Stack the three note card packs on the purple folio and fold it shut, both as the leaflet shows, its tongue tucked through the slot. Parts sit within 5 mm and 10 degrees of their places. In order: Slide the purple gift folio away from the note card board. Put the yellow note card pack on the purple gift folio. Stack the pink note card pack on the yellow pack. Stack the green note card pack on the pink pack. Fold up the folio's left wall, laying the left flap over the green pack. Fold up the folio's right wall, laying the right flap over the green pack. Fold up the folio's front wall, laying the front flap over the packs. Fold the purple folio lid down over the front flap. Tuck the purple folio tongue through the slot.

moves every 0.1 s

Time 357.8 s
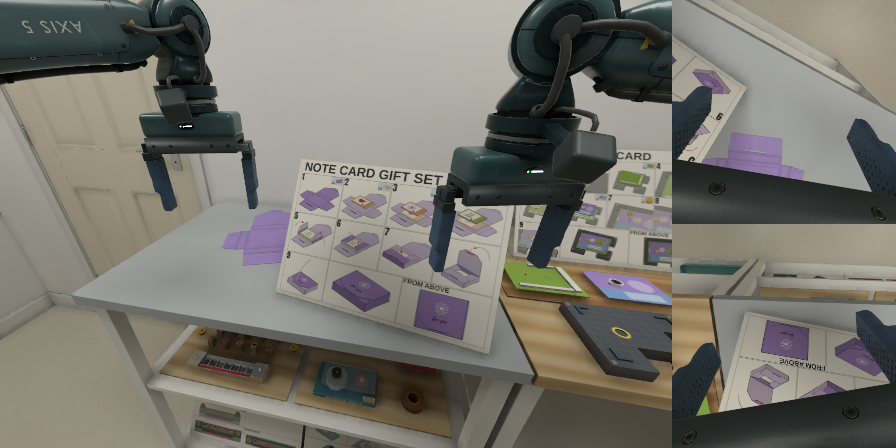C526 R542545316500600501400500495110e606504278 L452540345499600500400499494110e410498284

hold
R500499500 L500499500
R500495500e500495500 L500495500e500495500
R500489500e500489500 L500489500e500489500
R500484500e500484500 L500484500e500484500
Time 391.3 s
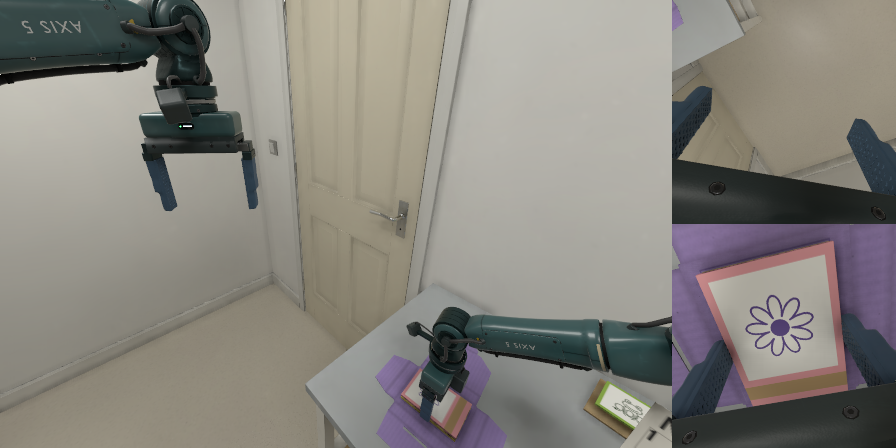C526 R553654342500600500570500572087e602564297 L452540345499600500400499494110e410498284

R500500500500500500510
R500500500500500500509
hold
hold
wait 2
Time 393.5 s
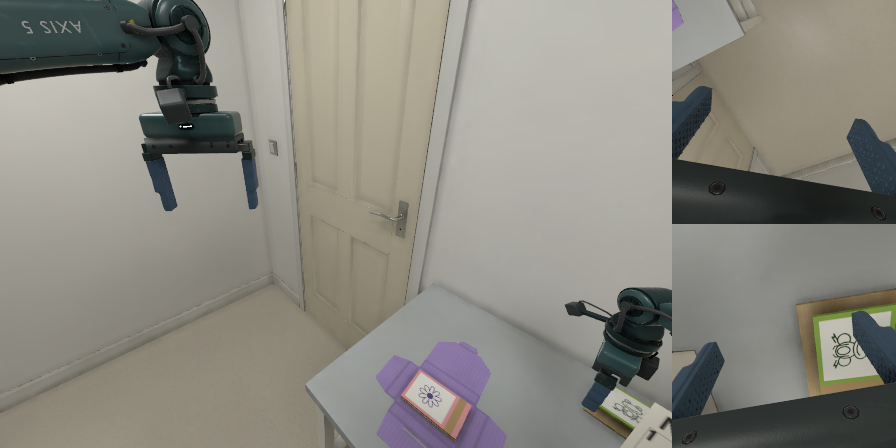C526 R634636337499600500579501561104e626552267 L452540345499600500400499494110e410498284

R557509484500503499500
R550509487500503500500
R536512491500502500500
R521514494
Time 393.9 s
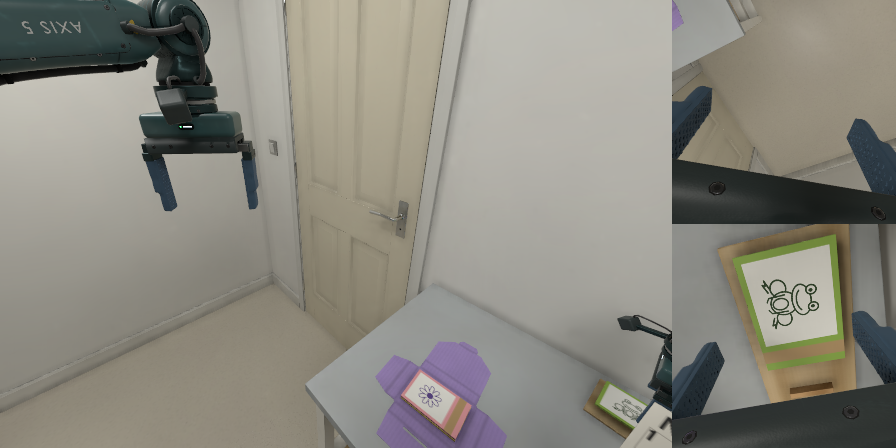C526 R655640331499600500582501558104e626556268 L452540345499600500400499494110e410498284

R509509497500501499500
R503503499
hold
hold
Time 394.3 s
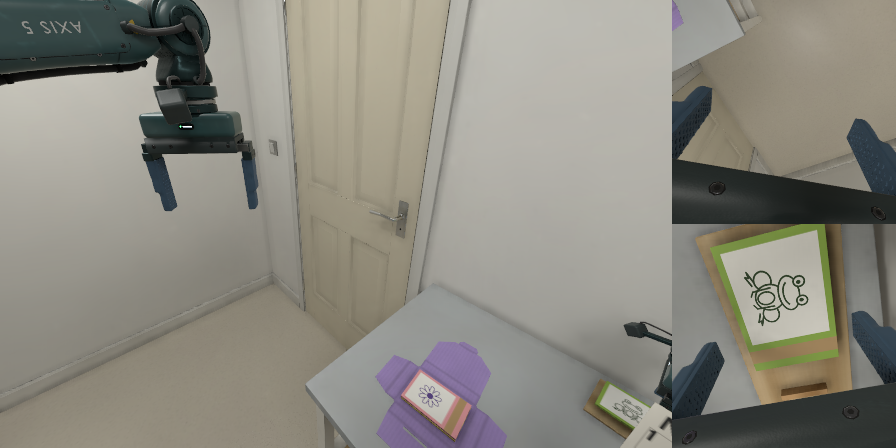C526 R657643330500600500582500557104e625557269 L452540345499600500400499494110e410498284

R497510506
R496519510
R496523508
R499519503
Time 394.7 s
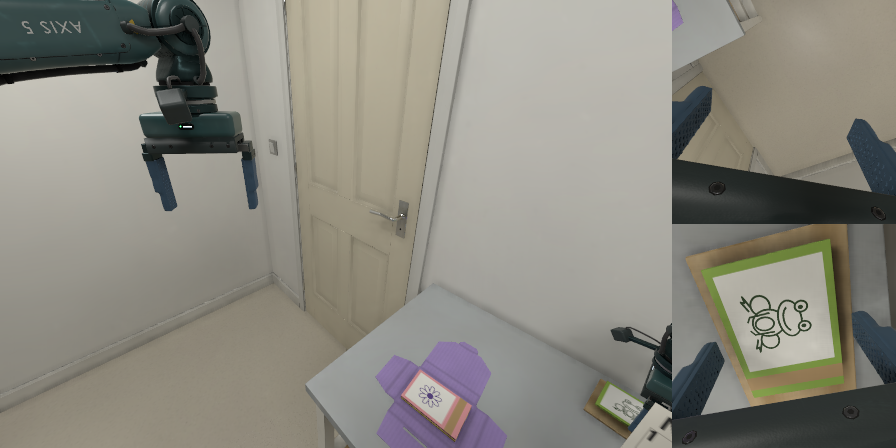C526 R656650333500600500582500557104e621562274 L452540345499600500400499494110e410498284

R500511500
hold
R500500500
hold
R500500500500500500478
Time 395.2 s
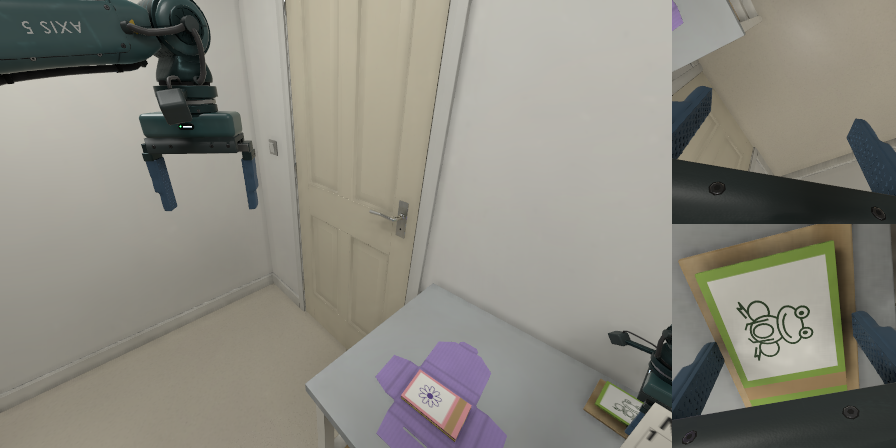C526 R656652333500600500582500557104e620564276 L452540345499600500400499494110e410498284

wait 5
R500500500500500500494
hold
hold
hold
hold
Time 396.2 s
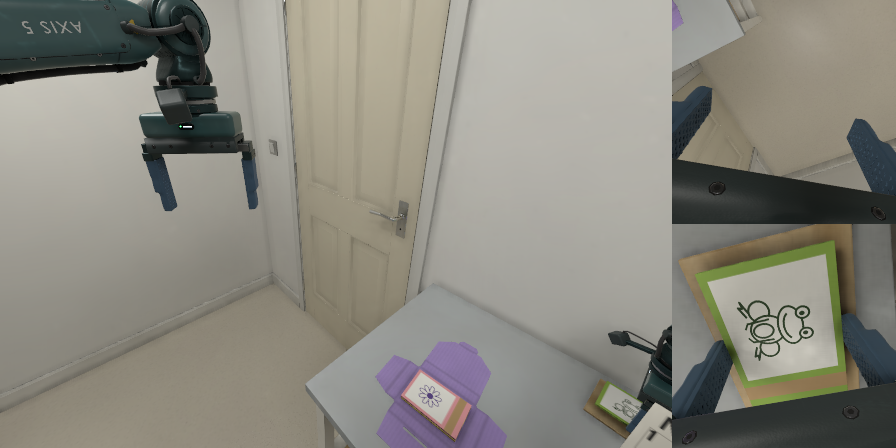C526 R656652333500600500582500557087e620564276 L452540345499600500400499494110e410498284

R499487500
R495476501
R479473505500498500500
R460477509500497500500
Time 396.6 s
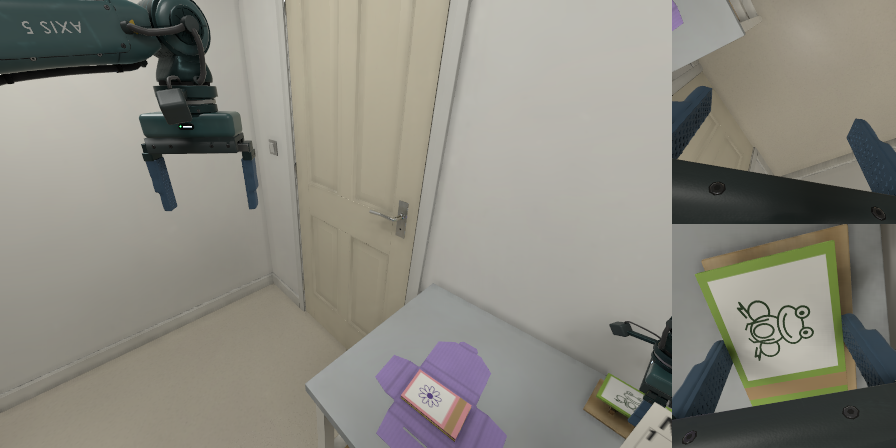C526 R652644334500600500581500558087e624558271 L452540345499600500400499494110e410498284

R447481512500497500500
R442485512500497501500e503488498
R440488512500496501500e499490505
R439490511500496500500
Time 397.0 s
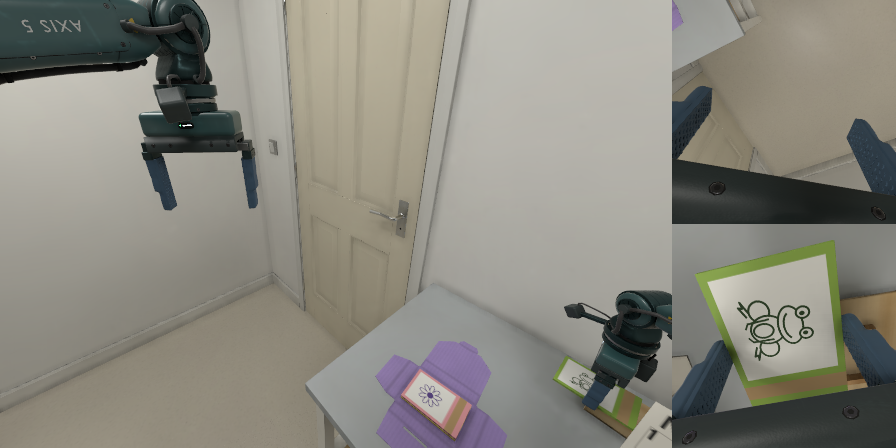C526 R628637339500600500578500562087e626552269 L452540345499600500400499494110e410498284

R438494509500497500500
R438499507500497501500
R439502505500497501500
R438505503499497500500
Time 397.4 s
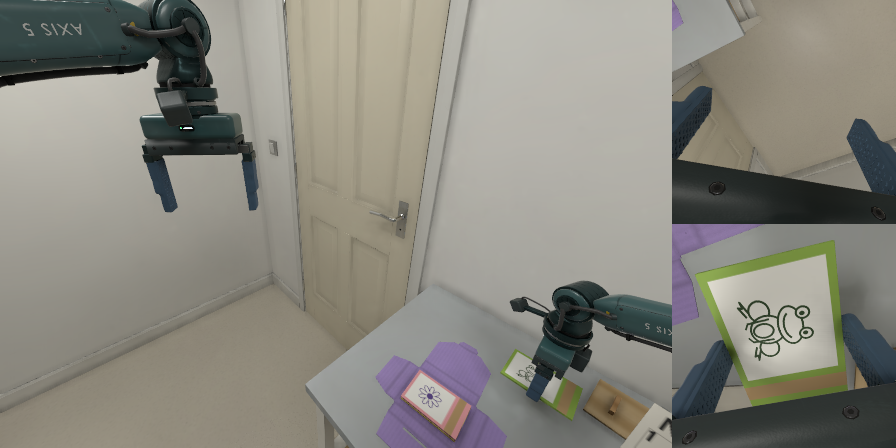C526 R602636342500600500575500566087e623553275 L452541345499600500400499494110e410498284

R438508501500497500500
R438510500500497501500e482504526
R440511500500497501500e480505526
R440511501500497500500
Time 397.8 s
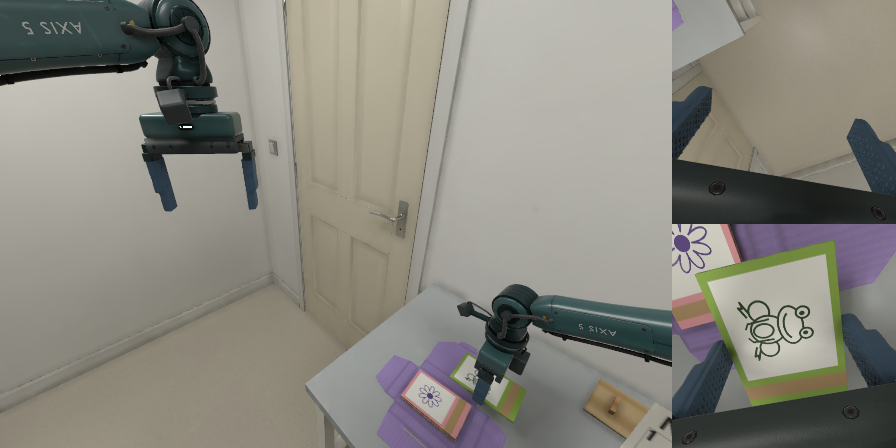C526 R578639342500600500573500569087e615555286 L452540345499600500400499494110e410498284

R444513500500498500500
R449515499500498500500
R467518499
R485519500
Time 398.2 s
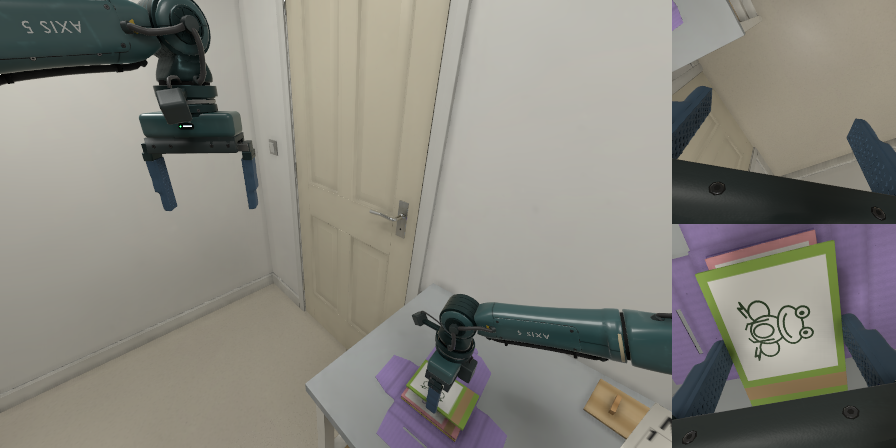C526 R554647342501600500570500571087e605560295 L452540345499600500400499494110e411498284

R496513500500499501500
hold
hold
hold
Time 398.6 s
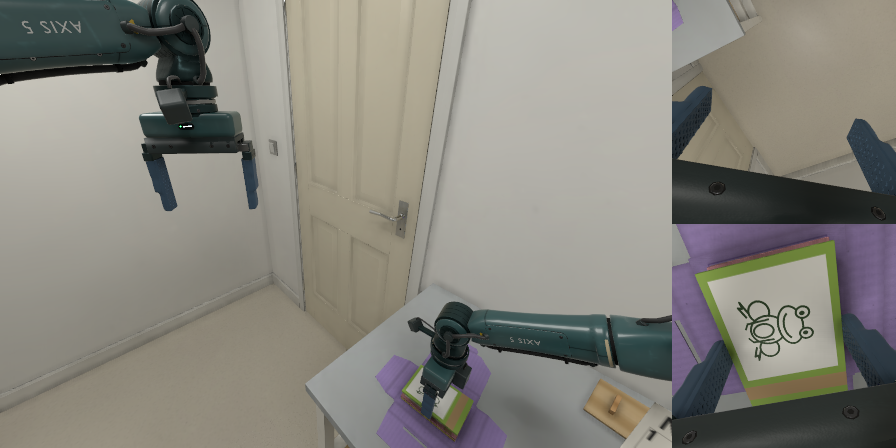C526 R553650342500600500570500572087e603562296 L452540345499600500400499494110e410498284

R500504501
R500509501
R500508500
R500503500
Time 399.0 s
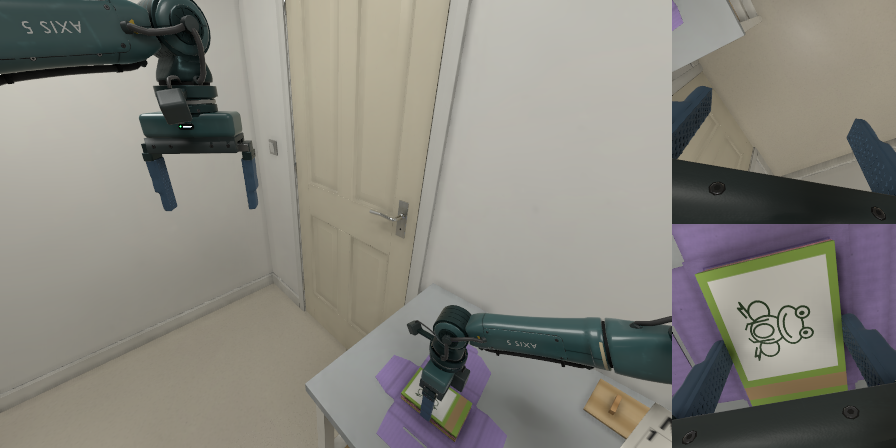C526 R553652342500600500570501572087e602563296 L452540345499600500400499494110e410498284

hold
hold
R500500500500500500510
R500500500500500500509
hold
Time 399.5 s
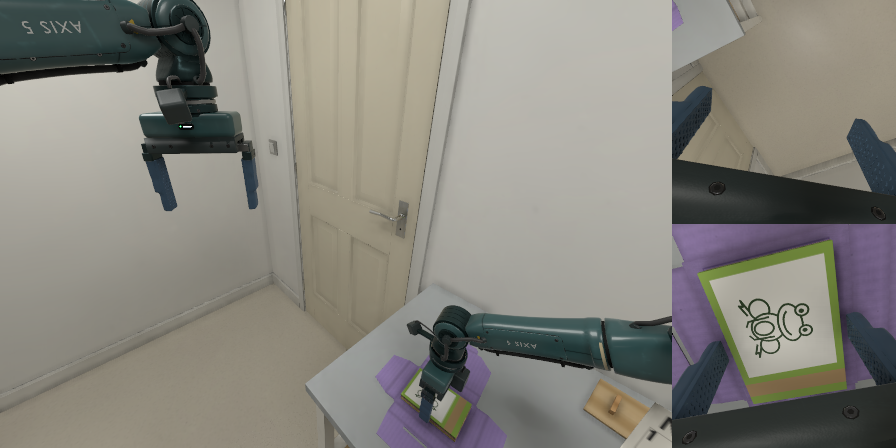C526 R553653342500600500570500572096e602563296 L452540345499600500400499494110e410498284

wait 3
R500496500
R500489500
R500481500
R500474500
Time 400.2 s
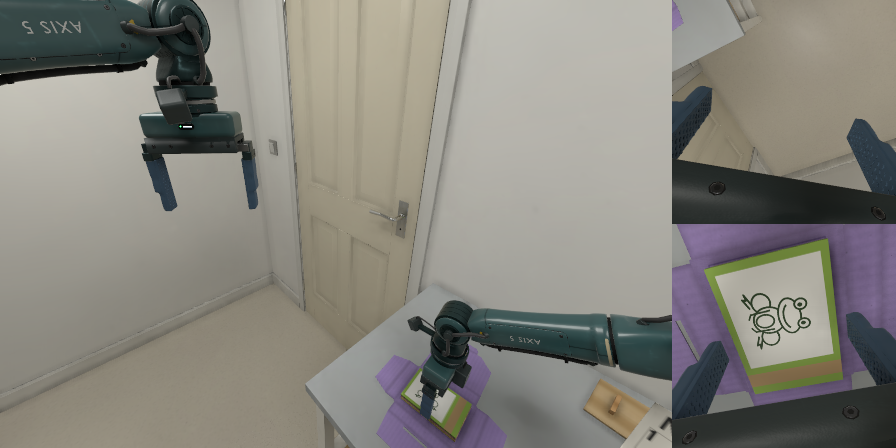C526 R553648342500600500570500572096e604561296 L452540345499600500400499494110e410498284

R500477501
R500488500
hold
hold
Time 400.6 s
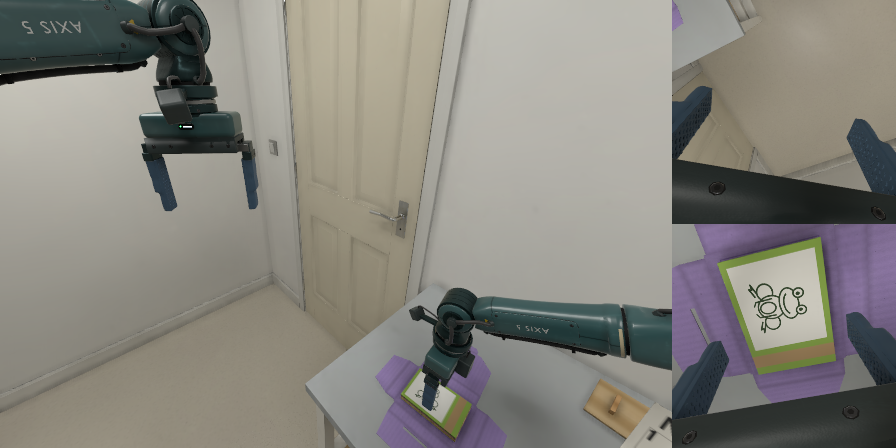C526 R553642342500600500570500572096e605559295 L452540345499600500400499494110e410498284

hold
B500501499
B501503495
B503507490
B506511484
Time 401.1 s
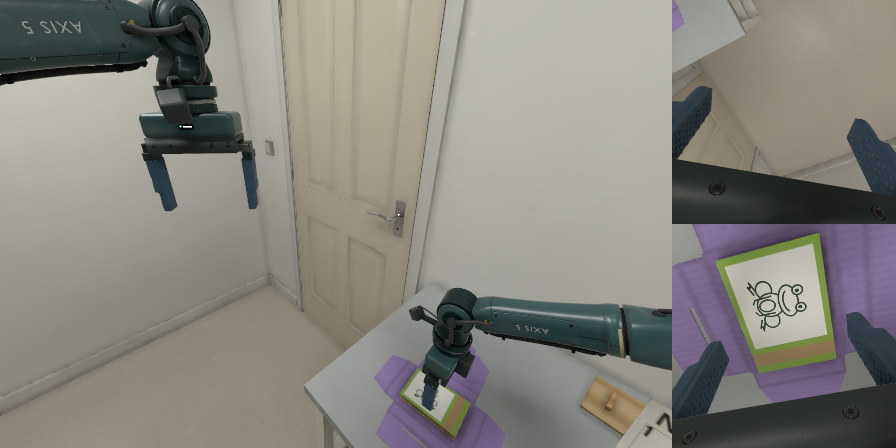C526 R553642342500600500570500572096e605559296 L452540345499600500400499494110e410498283

B508515478
B509518473
B510521469
B512525464
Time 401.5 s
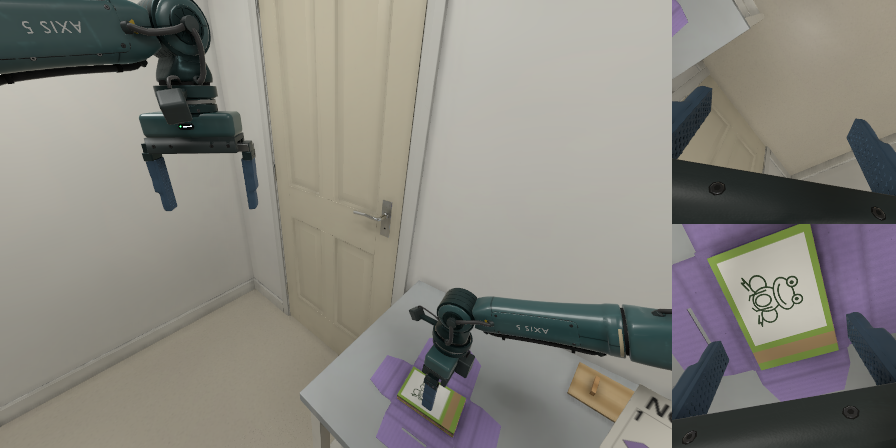C526 R553642342500600500570500572096e605559296 L452540345499600500400499494110e411498282

B514528460
B515530457
B516531453
B517533450
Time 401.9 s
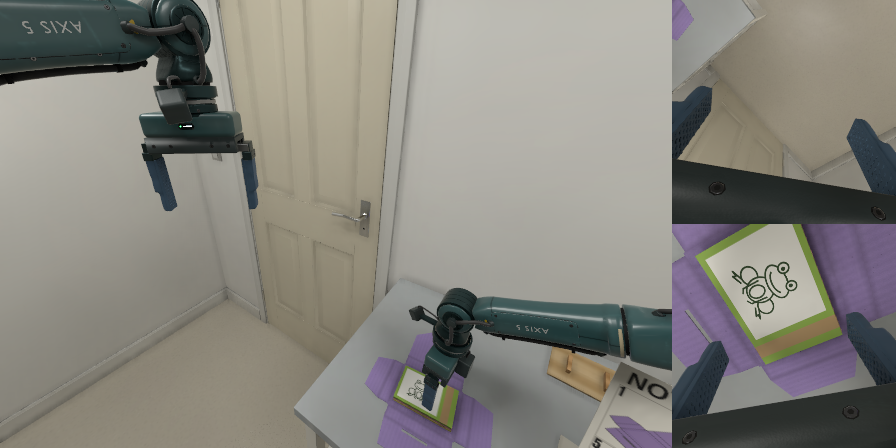C526 R553642342500600500570500572096e605559297 L452540345499600500400499494110e411498281

B519535447
B520537446
B520537445
B520538444
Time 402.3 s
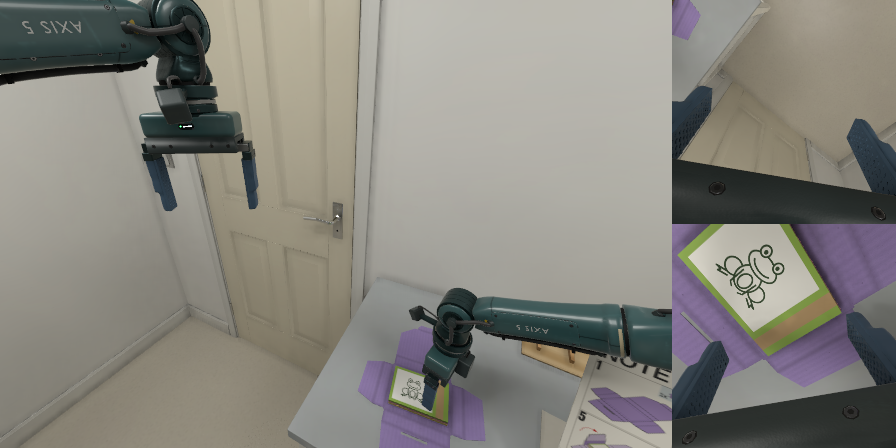C526 R553642342500600500570500572096e606559297 L452540345499600500400499494110e411498281

B520538444
B519537444
B519537445
B519536446
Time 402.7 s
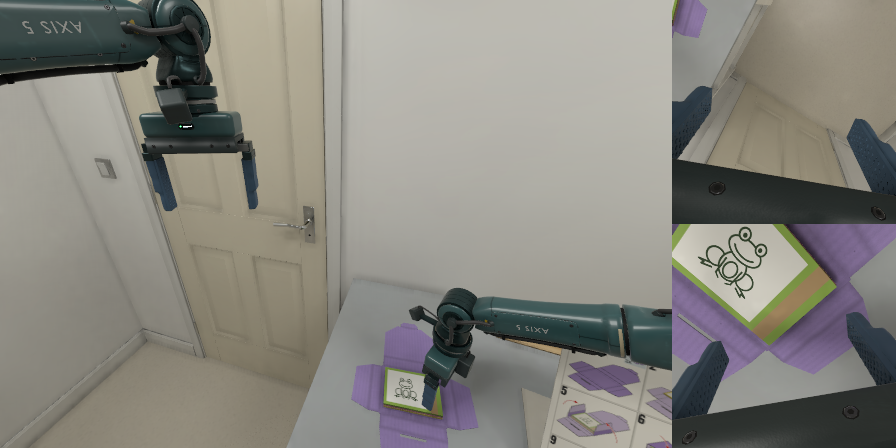C526 R553642342500600500570500572096e606559297 L452540345499600500400499494110e411498281

B518535449
B517533451
B516531455
B515529457
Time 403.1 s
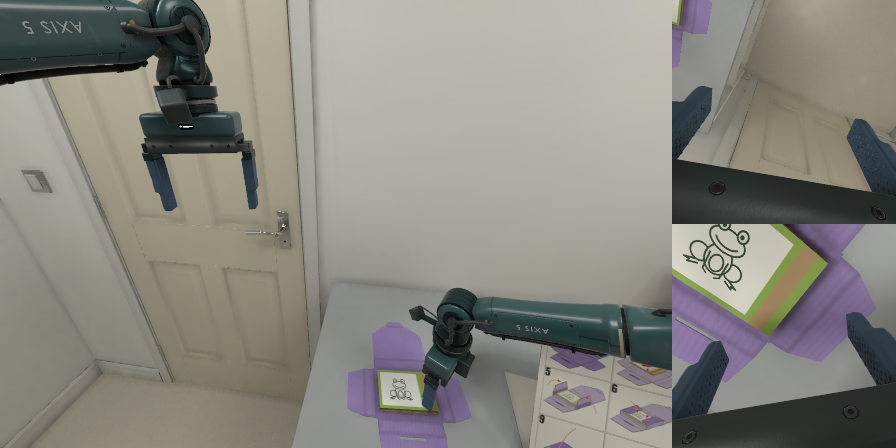C526 R553642342500600500570500572096e605559295 L452540345499600500400499494110e410498284

B513526462
B512523466
B510520471
B508517475
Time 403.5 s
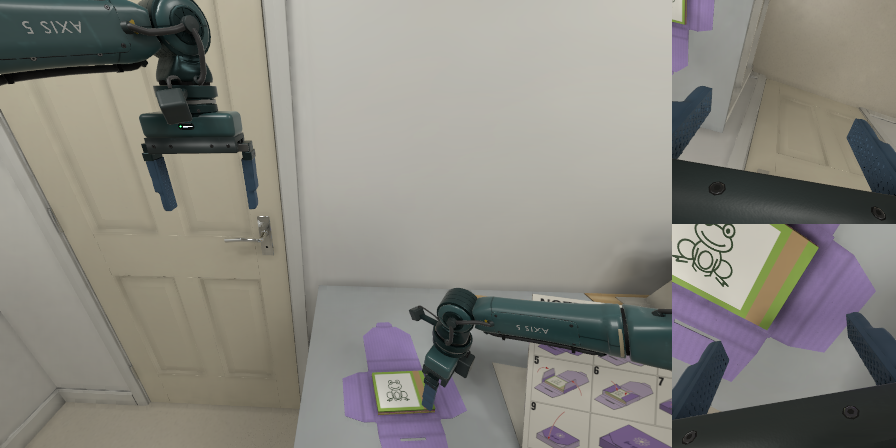C526 R553642342500600500570500572096e605559295 L452540345499600500400499494110e410498284

B506513480
B505509486
B503505492
hold
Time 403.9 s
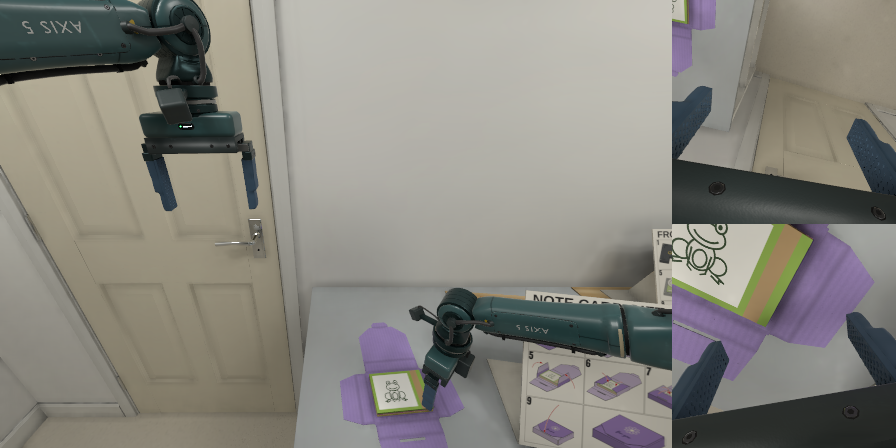C526 R553642342500600500570500572096e605559295 L452540345499600500400499494110e410498283

hold
hold
L500501500
L500503500
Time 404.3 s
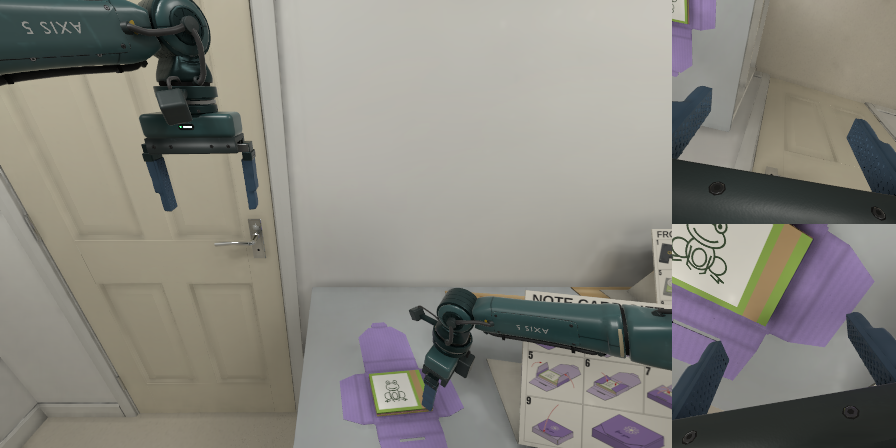C526 R553642342500600500570500572096e605559295 L452540345499600500400499494110e410498284

R500499500e501503499 L500505500e500505500
Re502505499 L500507500e501509500
Re503506499 L500509500e501511500
Re503506499 L500511500e501512500
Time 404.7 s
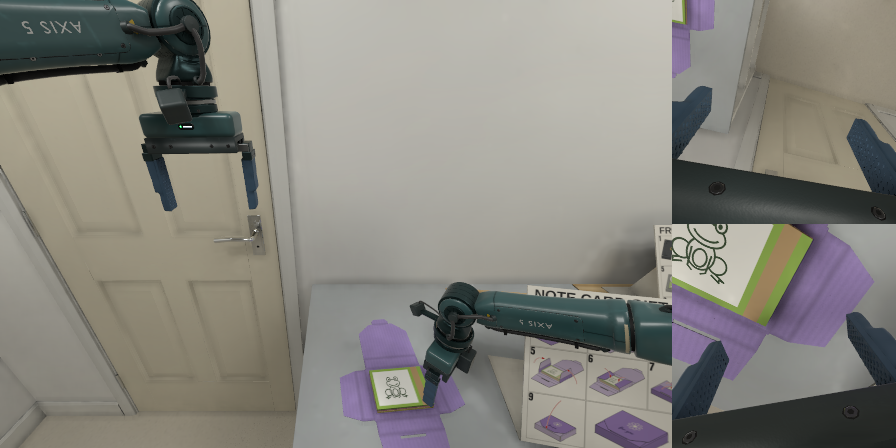C526 R553638342500600500570500572096e606557295 L452540345499600500400499494110e410497284

Re503508499 L500514500e500514500
Re503509499 L500516500e500516500
Re503510499 L500518500e500518500
Re503511498 L500519500e500519500
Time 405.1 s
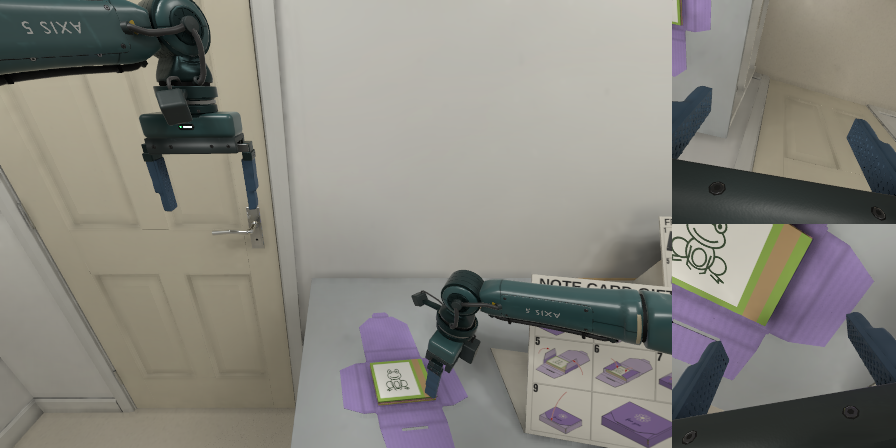C526 R553631342500600500570500572096e607553294 L452540345499600500400499494110e410497284

Re503512498 L500520500e500520500
R500499501e503512499 L500520500e500520500
Re502512499 L500522500e500521500
Re502513499 L500522500e500522500
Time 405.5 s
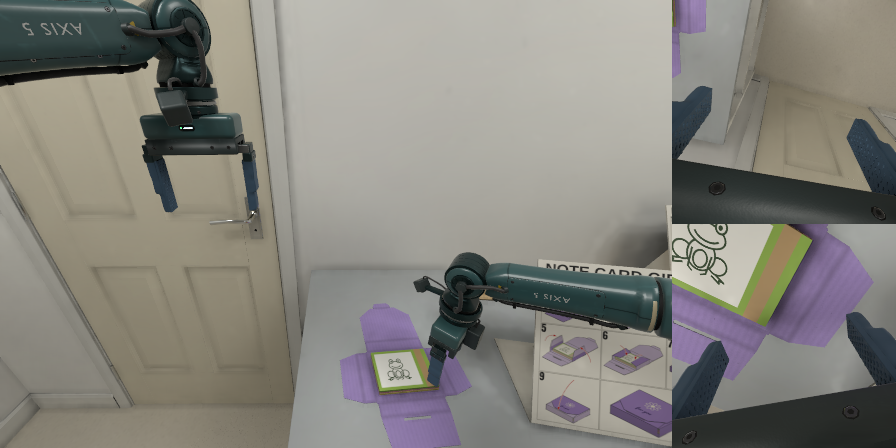C526 R553622342500600500570500572096e608549294 L452541345499600500400499494110e410497284

Re502514498 L500522500e500522500
Re502513499 L500522500e500522500
Re502513499 L500521500e500522500
Re501514499 L500521500e500522500
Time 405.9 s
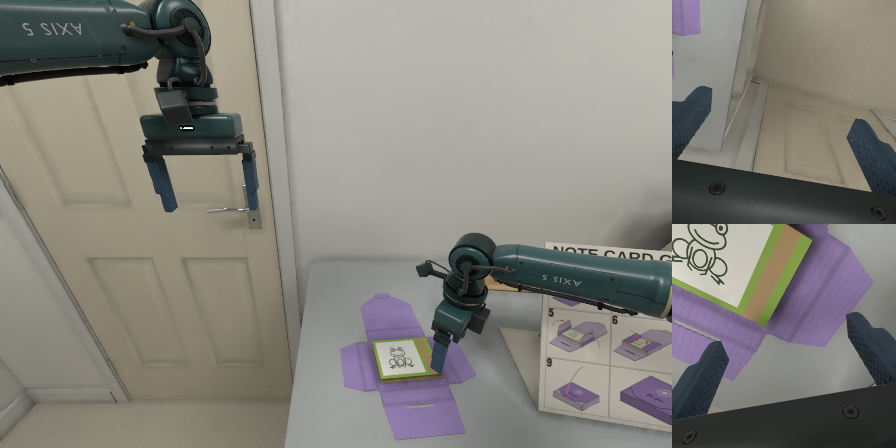C526 R553612342500600500570500572096e609546293 L452541345499600500400499494110e410497284

R500501500e501514499 L500520500e501521500
Re501512499 L500518500e501519500
Re500511499 L500516500e500517500
Re500509500 L500514500e500514500
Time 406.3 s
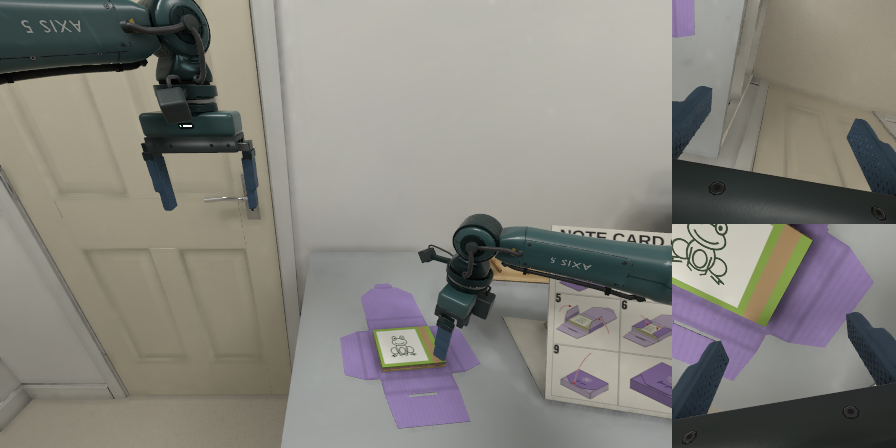C526 R553604342500600500570500572096e610543292 L452540345499600500400499494110e410497284

Re500508500 L500513500e500513500
Re500507500 L500511500e500511500
R500501500 L500509500e500509500
L500506500e500506500
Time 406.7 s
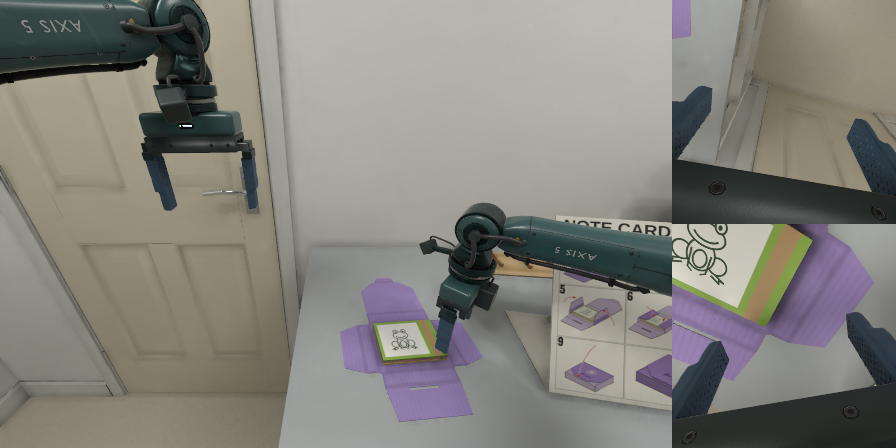C526 R553600342500600500570500572096e610542292 L452540345499600500400499494110e410497284

L500504500
hold
hold
hold
R503501501503505502460 L508509499502500500460
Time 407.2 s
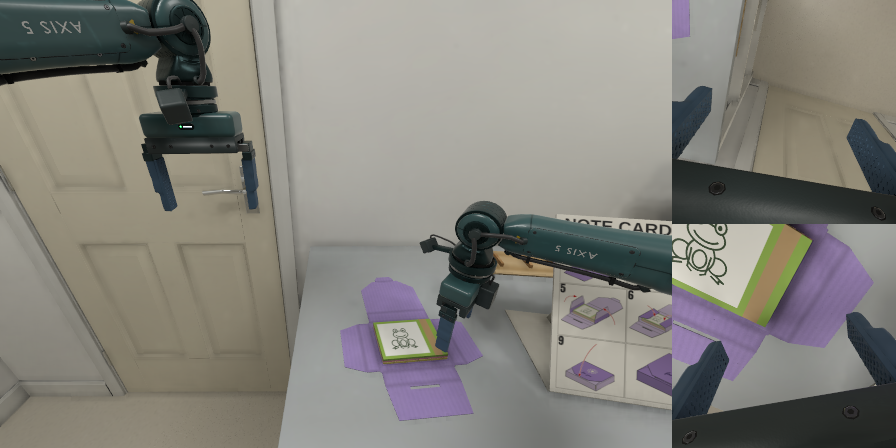C526 R553599342500600500570500572096e610542292 L452540345499600500400499494110e410498284

R506502502506512503460 L516519498504500500460
R509503504509518505460 L525529497506499500460
R511505505512522507463 L532537496508499500460
R513506505513524507500 L537543495509499500462e507502505
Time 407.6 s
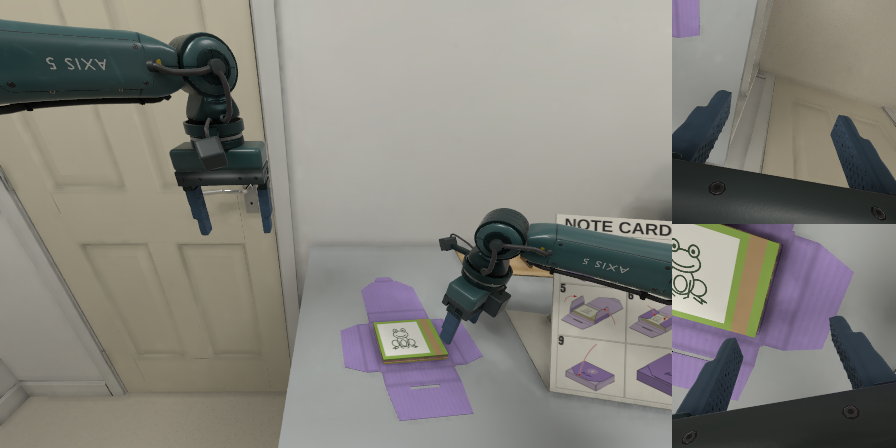C526 R557601344494599513585498552067e616543286 L462552344499600509400500493077e410499285

R514506505513525507500 L539545495509499499500e513501507
R514507505513525508500 L539546495509499499500
R513508504513523507500 L539545495510499499500
R508511503510519505500 L539544495510499500500
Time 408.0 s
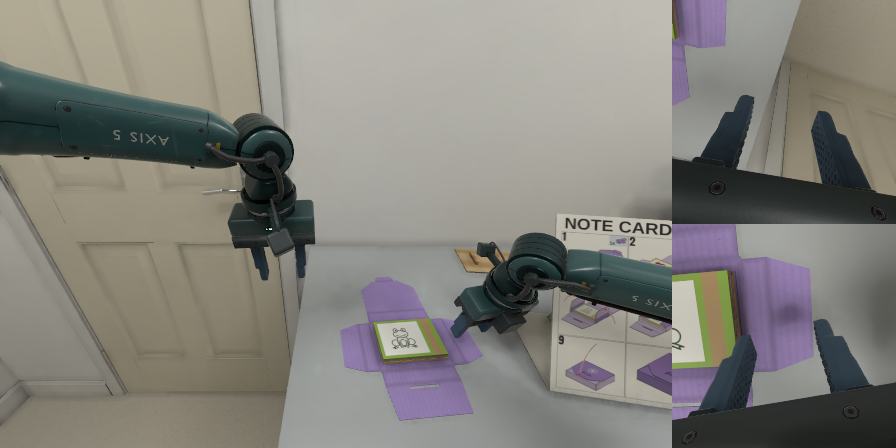C526 R562603346492593535598501519048e622546276 L479571341500597523400502492048e418500289

R504513502507514504500 L540545495510499500500
R502509502504507502500 L540545495510499499500e541504513
L539545495509500499500e545507512
R500500500500500500500 L535542498508500499500
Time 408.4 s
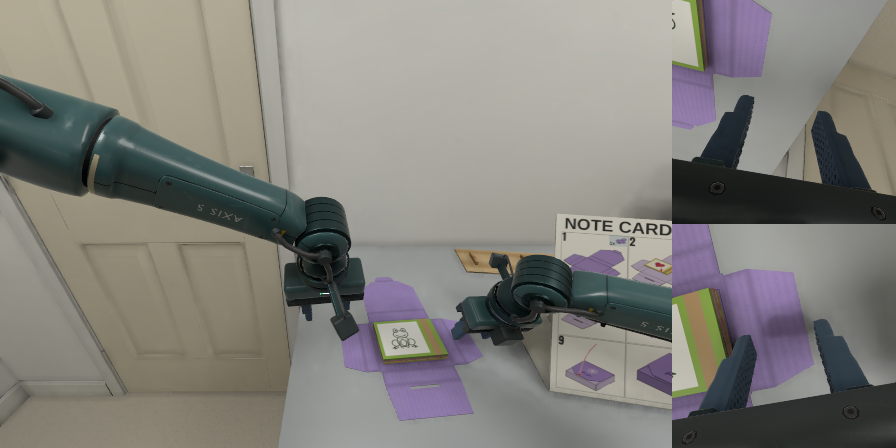C526 R564607346494591542600504506048e623548274 L496591339500593536400503491048e435502295

L529540501507499499500
L519531505
L511522507502500500500
L504512506
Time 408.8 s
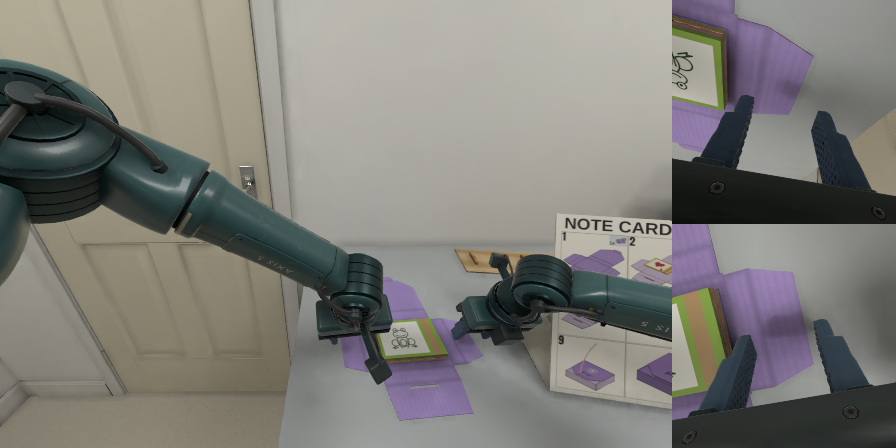C526 R564607346494591542600504506048e623548274 L505604340500591542401504491048e448509299

hold
hold
hold
hold
R499509500 L501507498
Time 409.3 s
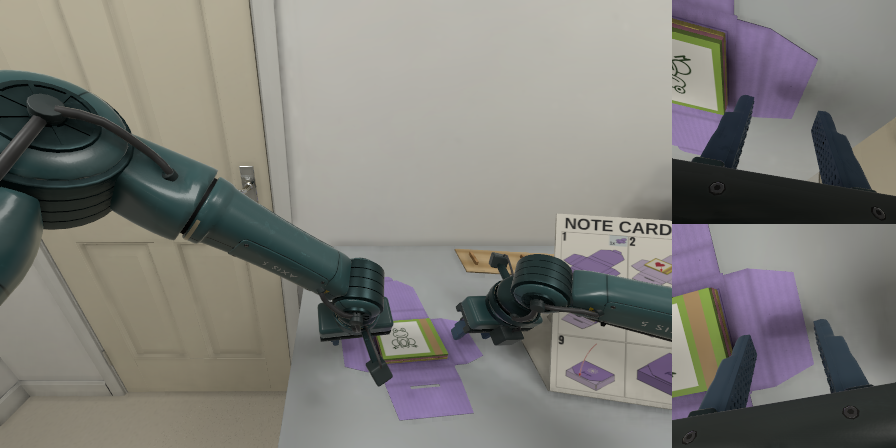C526 R564607346494591542600504506048e623548274 L505606341500591542400504491048e448510299

R498517499 L503514497e503511505
R499517499 L503518497500499500500e500517508
R500511500 L502516498e500515507
L501512498
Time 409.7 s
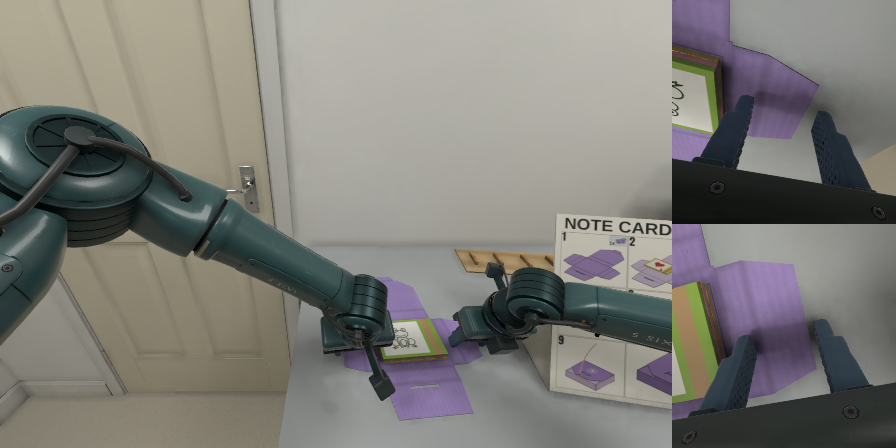C526 R563612346494590542600504506048e623549275 L507612340500591543401504490048e449516302

R500506500 L501509499
L500505501
hold
L500504501
hold
R500505500
R500503500 L501502501
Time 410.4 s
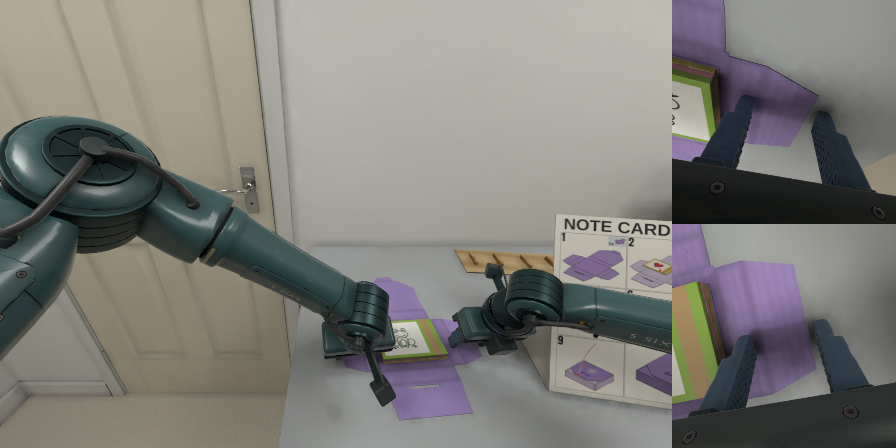C526 R563612347494590543600503506048e623549275 L507614340499590543401504490048e450517303

R499501500 L502500501
hold
L502501500
R497501500 L503501500
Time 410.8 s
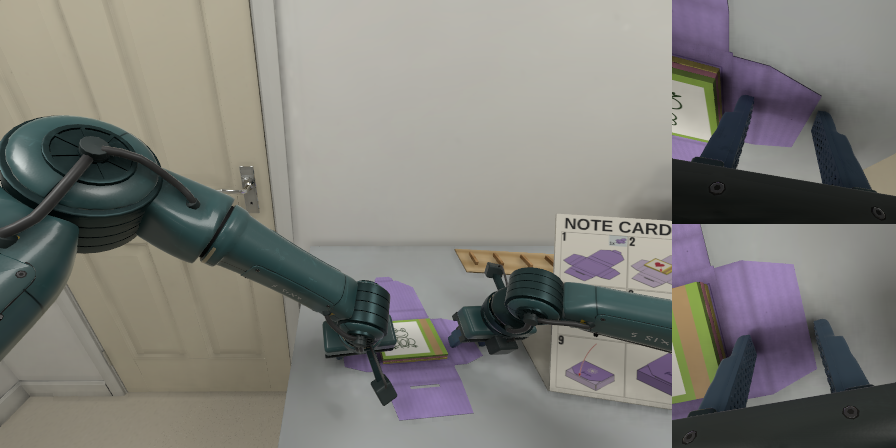C526 R563612346494591542600504506048e623549275 L507614340499590543401504490048e450517302

R495502500 L505501500e498507503
R494501500 L506501500e496510504
R494501500 L504501501e496507503
Le498505502
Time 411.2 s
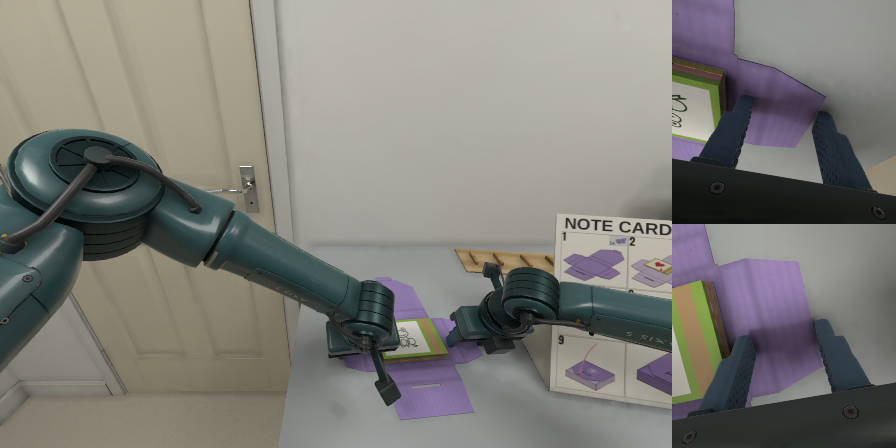C526 R562612346495591542600503505049e622549276 L508614340499590543401503490049e450519303

R495501499
L504500500
R495500499
R496499499 L503498500
R496498499 L503497500
